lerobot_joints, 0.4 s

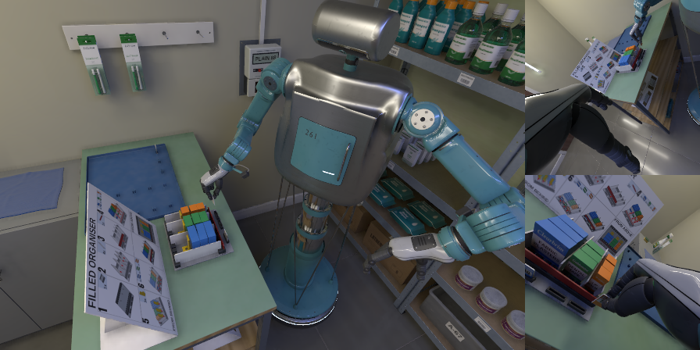R joints -14 31 -15 132 -10 -89 63, 325 -307 95, 2 -1 -100, 81 -59 2, 0, tips 15 40 124, 18 51 126, 6 45 62. L joints 29 63 -9 109 95 -86 -37, 400 330 302, 0 0 -100, -42 91 0, 96, tips 15 12 123, 21 -106 124, 4 -106 125. Torso joints 449. Base. Camera 886 265 857, -66 -41 -63, -57 82 6
{"right_j1.pos": -14.0, "right_j2.pos": 30.9, "right_j3.pos": -14.6, "right_j4.pos": 132.3, "right_j5.pos": -10.2, "right_j6.pos": -88.8, "right_j7.pos": 63.3, "right_grip.pos": 0, "right_thumb_x.pos": 15.3, "right_thumb_y.pos": 39.9, "right_thumb_z.pos": 124.4, "right_index_x.pos": 17.6, "right_index_y.pos": 51.4, "right_index_z.pos": 125.7, "right_middle_x.pos": 6.2, "right_middle_y.pos": 44.9, "right_middle_z.pos": 62.2, "left_j1.pos": 29.2, "left_j2.pos": 62.8, "left_j3.pos": -9.5, "left_j4.pos": 108.9, "left_j5.pos": 95.2, "left_j6.pos": -86.3, "left_j7.pos": -36.9, "left_grip.pos": 100, "left_thumb_x.pos": 15.2, "left_thumb_y.pos": 12.0, "left_thumb_z.pos": 123.1, "left_index_x.pos": 21.2, "left_index_y.pos": -105.7, "left_index_z.pos": 124.2, "left_middle_x.pos": 4.1, "left_middle_y.pos": -106.2, "left_middle_z.pos": 125.3, "t1.pos": 449.4, "forward.pos": 0.0, "left.pos": 0.0, "turn_left.pos": 0.0}

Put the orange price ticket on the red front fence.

{"right_j1.pos": -12.0, "right_j2.pos": 27.1, "right_j3.pos": -20.2, "right_j4.pos": 129.4, "right_j5.pos": -15.8, "right_j6.pos": -88.7, "right_j7.pos": 64.8, "right_grip.pos": 0, "right_thumb_x.pos": 16.9, "right_thumb_y.pos": 51.4, "right_thumb_z.pos": 120.6, "right_index_x.pos": 18.5, "right_index_y.pos": 39.7, "right_index_z.pos": 121.9, "right_middle_x.pos": 6.2, "right_middle_y.pos": 44.9, "right_middle_z.pos": 62.1, "left_j1.pos": 29.1, "left_j2.pos": 62.8, "left_j3.pos": -9.4, "left_j4.pos": 108.8, "left_j5.pos": 95.3, "left_j6.pos": -86.2, "left_j7.pos": -37.0, "left_grip.pos": 100, "left_thumb_x.pos": 15.1, "left_thumb_y.pos": 11.9, "left_thumb_z.pos": 123.1, "left_index_x.pos": 21.2, "left_index_y.pos": -105.6, "left_index_z.pos": 124.3, "left_middle_x.pos": 4.1, "left_middle_y.pos": -106.1, "left_middle_z.pos": 125.3, "t1.pos": 449.7, "forward.pos": 0.0, "left.pos": -0.1, "turn_left.pos": 0.0}
